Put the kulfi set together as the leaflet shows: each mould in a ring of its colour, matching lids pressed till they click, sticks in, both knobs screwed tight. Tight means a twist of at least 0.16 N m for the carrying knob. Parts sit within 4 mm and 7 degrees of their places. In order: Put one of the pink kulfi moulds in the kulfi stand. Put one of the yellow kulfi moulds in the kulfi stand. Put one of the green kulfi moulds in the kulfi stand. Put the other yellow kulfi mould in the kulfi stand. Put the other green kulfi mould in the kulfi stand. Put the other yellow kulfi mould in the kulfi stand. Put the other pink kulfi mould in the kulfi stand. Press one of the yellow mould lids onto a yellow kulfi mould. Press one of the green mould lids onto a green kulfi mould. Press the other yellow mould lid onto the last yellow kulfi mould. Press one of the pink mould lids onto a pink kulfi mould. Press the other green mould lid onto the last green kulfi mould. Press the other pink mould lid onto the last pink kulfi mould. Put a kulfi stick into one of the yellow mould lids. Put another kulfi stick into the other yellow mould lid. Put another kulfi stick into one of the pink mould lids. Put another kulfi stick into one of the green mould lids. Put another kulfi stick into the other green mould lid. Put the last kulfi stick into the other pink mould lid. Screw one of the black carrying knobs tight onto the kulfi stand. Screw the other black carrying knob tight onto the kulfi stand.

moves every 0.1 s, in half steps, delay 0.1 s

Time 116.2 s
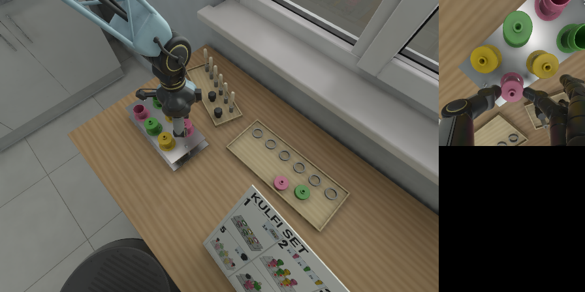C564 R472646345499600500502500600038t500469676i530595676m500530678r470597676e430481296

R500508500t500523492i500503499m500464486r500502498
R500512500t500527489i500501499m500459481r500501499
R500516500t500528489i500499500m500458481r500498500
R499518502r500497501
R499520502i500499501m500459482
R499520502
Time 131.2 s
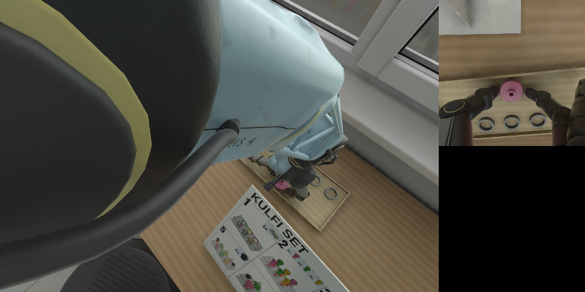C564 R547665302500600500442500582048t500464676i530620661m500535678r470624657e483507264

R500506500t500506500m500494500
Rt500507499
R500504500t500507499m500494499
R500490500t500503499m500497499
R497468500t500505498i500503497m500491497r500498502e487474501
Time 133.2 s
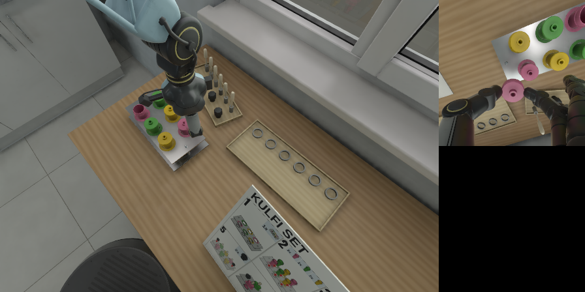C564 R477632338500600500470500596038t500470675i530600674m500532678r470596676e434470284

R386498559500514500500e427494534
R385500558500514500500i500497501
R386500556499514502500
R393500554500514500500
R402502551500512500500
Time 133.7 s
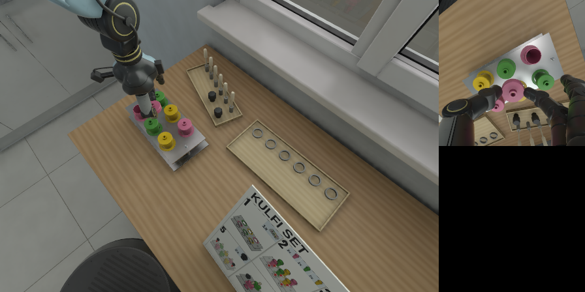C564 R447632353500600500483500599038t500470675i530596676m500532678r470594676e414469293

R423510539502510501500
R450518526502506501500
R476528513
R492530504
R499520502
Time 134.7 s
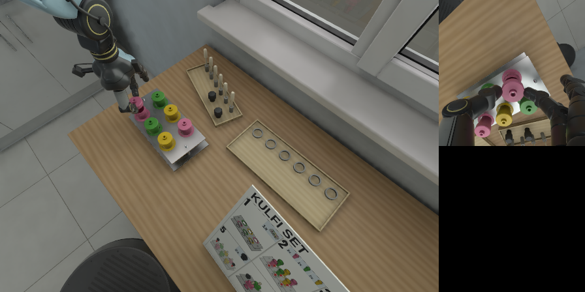C564 R432638361500600500490500600038t500470675i530596676m500532678r470594676e404474300

R500502500
R501512498503500502500
R502524497505500503500
R502530497505500503500
R498528499
R498522499
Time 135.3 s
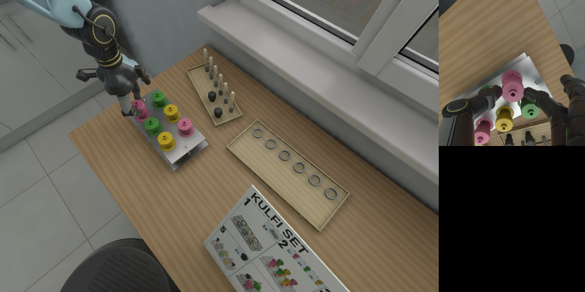C564 R433642360498600503490497599038t500470675i530596676m500532678r470594676e408476301

R500516500
R502512501
R500508500
hold
hold
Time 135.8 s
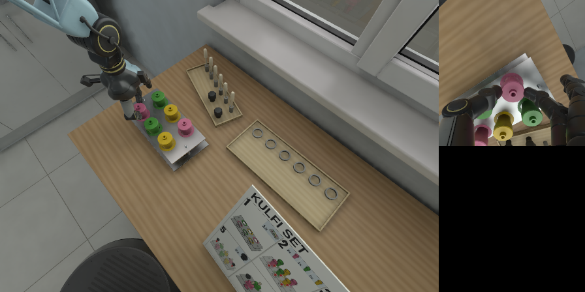C564 R433647360498600503490497599038t500470675i530596676m500532678r470594676e409478303

hold
R500504500t500518494i500501499m500471490r500503499
R500506500t500526490m500459483
R500510500t500527490i500501500m500459482r500501500
R500514500i500499501m500458482
R500516500r500498501
R498520499i500498501m500459483
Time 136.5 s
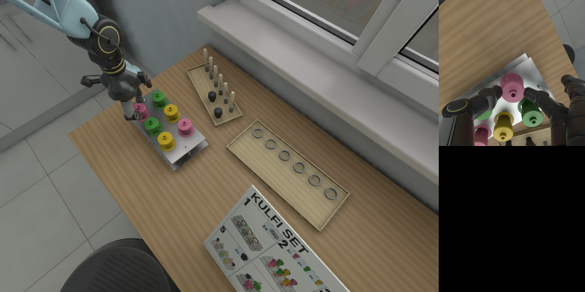C564 R433647360498600503491496599037t500471675i530597675m500531677r470596676e409479303

hold
hold
R500508500
hold
Rt500520493m500468489
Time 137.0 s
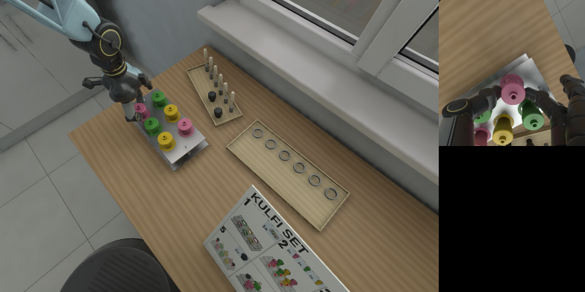C564 R433649360498600503490496599036t500471675i530595676m500531677r470595676e410480304

R498502499t500507498m500489497
R498500499t500499500m500500501
hold
Rt500499500m500499500
Rt500499500m500500499
R500498500t500497500m500502499
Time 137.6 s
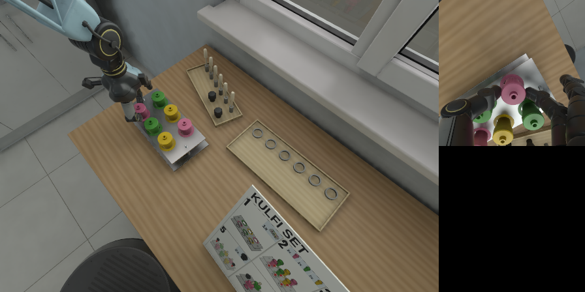C564 R432649360498600503490496599041t500469675i530595676m500533678r470595676e410480303

R500488500t500492500i500510495m500505499r500510495
R500472500t500491500i500517491m500506500r500517491
R500448500t500494501i500519489m500503501r500520488e479468478
R500426500i500516489m500500501r500516489
R500412500i500511492r500512491
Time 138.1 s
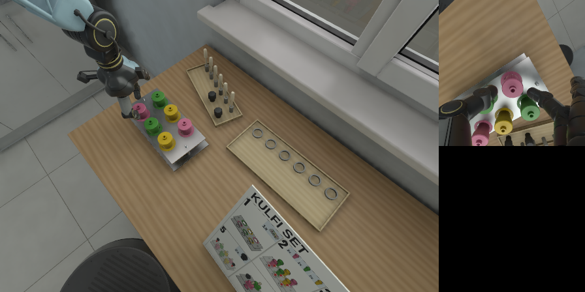C564 R432641360498600504490496599055t500461676i530612667m500539678r470612667e408476301

R501408498i500510492r500509492
R501418498m500499500r500506495
R500434500r500504497
R500462500i500502498
hold
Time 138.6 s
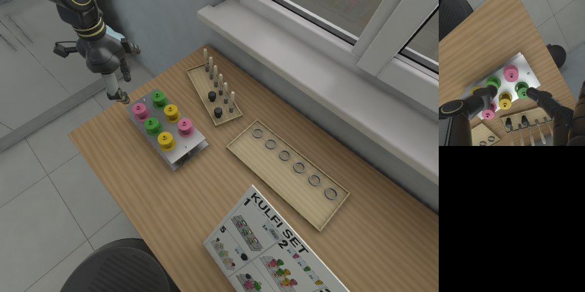C564 R432620360498600504490496599053t500461676i530624658m500537678r470625657e403463289

hold
Ri500502498r500502498
Rr500502498
R500500500
Ri500503497 B501500501
Rr500503497 B505500511
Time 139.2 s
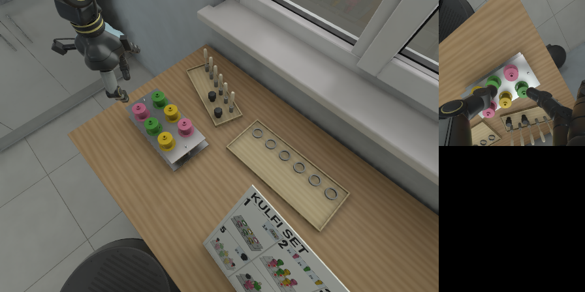C564 R432620360498600503490497599053t500461676i530623659m500537678r470623659e402463289

B512500527
R496500502 B519501543
B523501551
R496500502 B522501549
B517501539
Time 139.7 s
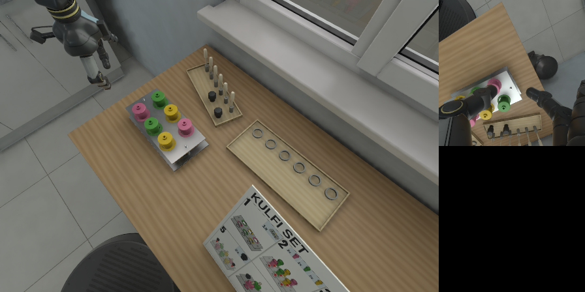C564 R414620374497600503478497597053t500461676i530622659m500537678r470622659e395463297

R501500499 B510500522
hold
R506498497
hold
R500500500
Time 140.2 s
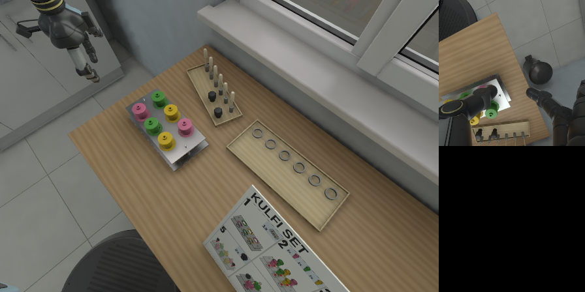C564 R405619379497600503472497596053t500461676i530622659m500537678r470622659e389463303

hold
hold
R511500503500496500500t500501500i500502498r500502498
R525500509500492500500t500505500m500496500
R549500519500484500500t500508500m500492500
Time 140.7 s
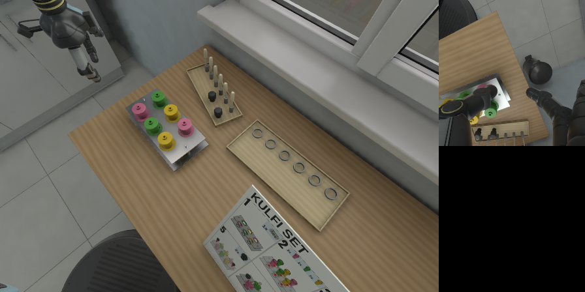C564 R407620379497600503471497596053t500461676i530622660m500537678r470622659e389463303

R570500530500478500500t500511500i500503497m500489500
R591500537500472497500t500502500m500499500
R604500542500466497500t500508498i500502498m500489497r500502498
R610500542501464499500t500502500i500504496m500499500r500503497
R611500543501466499500t500505500i500504496m500496500
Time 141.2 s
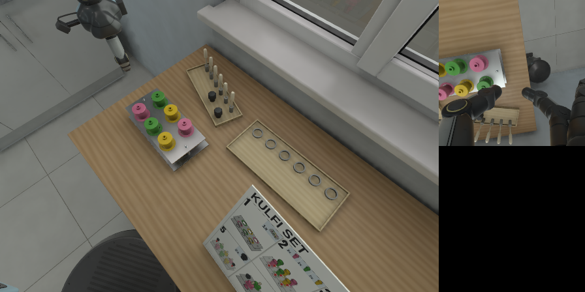C564 R425620387498600502451498587037t500469676i530621661m500529678r470621660e402468307

R611500543501466499500t500504499i500504496m500495499
R607500544500464497500t500514496i500501499m500479493r500500499
R610500544500464497500t500501500i500505496m500499501r500504496
R609500545501466499500t500505499i500504497m500495499r500503497e563554520
R611500543501466499500t500495502i500505496m500510504r500509492
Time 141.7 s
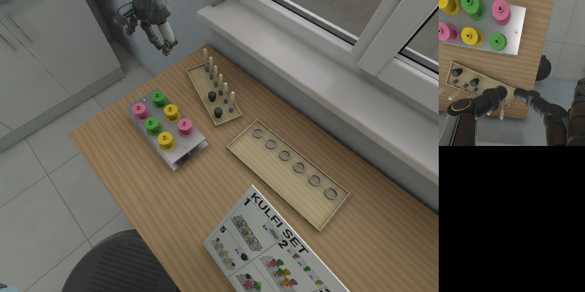C564 R457620400499600501423499564014t500478674i530620661m500516675r470618663e421480312

R608504543500466497500i500503497
R604518542500466497500i500502498r500505496
R598538539501468499500t500497501i500502498m500503501r500502498
R579560533501474499500i500504496
R556570524501482499500
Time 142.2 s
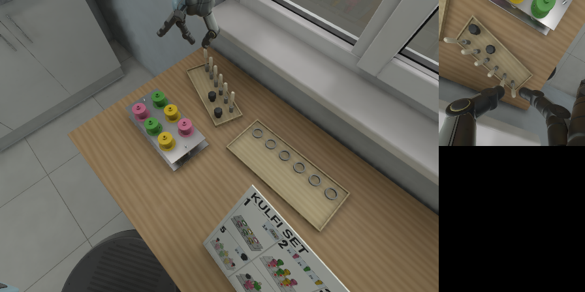C564 R485625410499600500407499538025t500475676i530622659m500523678r470624658e438499318

R529560513501490499500
R513540504
R501518501
hold
hold
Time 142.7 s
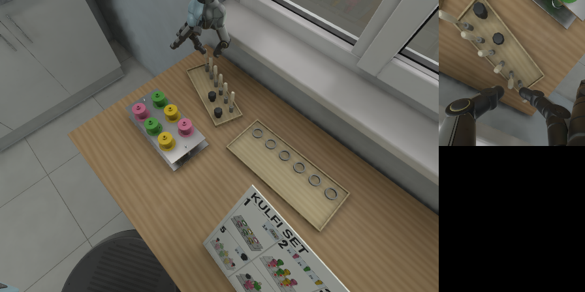C564 R491636413500600500405500532026t500474676i530622659m500523678r470625657e445513321

hold
hold
hold
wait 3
R501518501t500504500i500503498m500496500
R504538504t500505500m500495500
